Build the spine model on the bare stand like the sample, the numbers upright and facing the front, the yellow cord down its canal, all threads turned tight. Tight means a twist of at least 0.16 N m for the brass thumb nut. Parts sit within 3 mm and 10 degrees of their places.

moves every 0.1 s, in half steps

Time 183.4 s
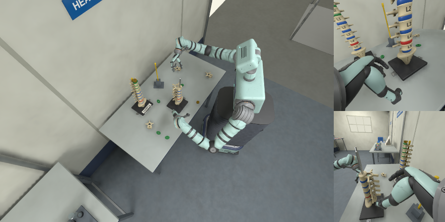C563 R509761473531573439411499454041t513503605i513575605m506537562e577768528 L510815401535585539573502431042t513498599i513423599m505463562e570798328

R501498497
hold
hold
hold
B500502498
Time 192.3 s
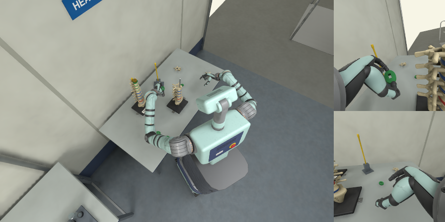C563 R564796468434570472458497591041t513503605i513575605m506537562e650795410 L481783443551580533519526405021t514484591i514439591m505462552e458791344

L543384488507536500500e480440548
L545386488504538499500e482430551
L550388487502540499500e485420556
L557392487496542501500e494412562
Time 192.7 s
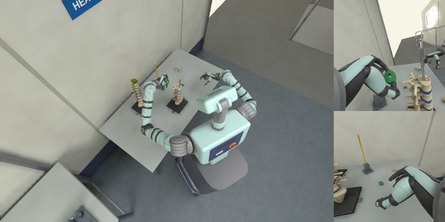C563 R564796468434570472458497591041t513503605i513575605m506537562e650795410 L492755440559579518489531405021t514484591i514439592m505462552e454776355

L565398489490544502500
L568414489482544505500t500493498i501508497
L568436489475542510500t501496498i501505498
L559466493475532513500t501497499i501504499
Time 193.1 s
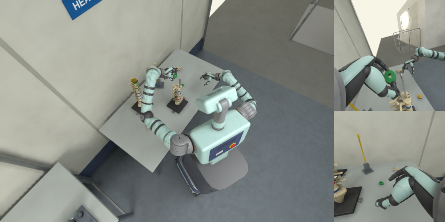C563 R564796468434570472458497591041t513503605i513575605m506537562e650795410 L507737437556582488457516411021t514484591i514439591m505462552e456754369

L545490495479522512500
L528508495485514510500t500497499m500500501
L514516495490508507500
L507512495
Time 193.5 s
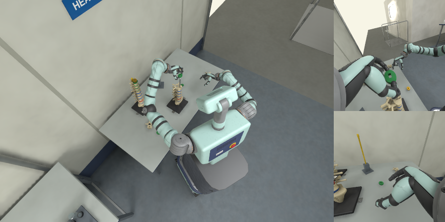C563 R564796468434570472458497591041t513503605i513575605m506537562e650795410 L513738436548583472446502416021t515484591i514438592m505462553e461747374

hold
hold
hold
L498500497
L496504498499502496500
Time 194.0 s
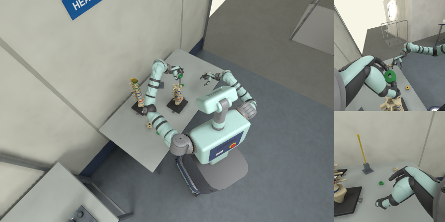C563 R564796468434570472458497591041t513503605i513575605m506537562e650795410 L514739436547583470445501416021t515484591i514438592m505462553e461747374

L496506498
L498508497
L499508496
L499508496
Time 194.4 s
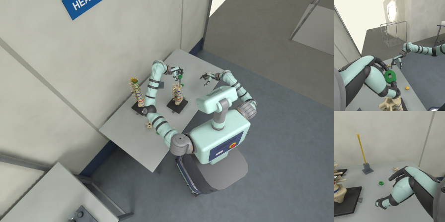C563 R564796468434570472458497591041t513503605i513575605m506537562e650795410 L514742436548582470445502417021t515484591i514438592m505462553e461749374

L499508496
L499508496
L499508498
L499508498
